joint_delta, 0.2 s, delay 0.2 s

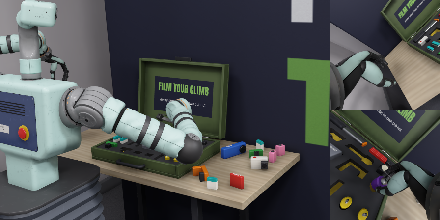R joints 34 56 -31 111 66 -79 74, 512 -236 82, 0 19 -98, 100 0 0, 27, tips 12 18 104, 17 59 106, 3 57 105. L joints 77 104 -52 130 109 -81 76, 415 312 311, 0 0 -100, -100 0 0, 44, tips 13 -11 105, 18 -68 106, 3 -68 106. Torso joints 281. Base. Camera -1005 -1298 780, 76 58 -29, 59 -81 -6

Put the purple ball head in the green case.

R497498500498496505498485t501516496i500489497m500495498 L500500500500500500500501t500500500i500500500m500500500 B500500500
